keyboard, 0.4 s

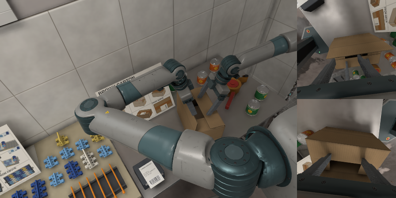R 206 881 693, -37 93 -9, 22 0 -97, 110. L 118 789 619, 30 95 7, -22 0 97, 80. Base. Camera 1077, -8 76 65, 99 10 0

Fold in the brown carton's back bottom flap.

L> d1 f9 s2
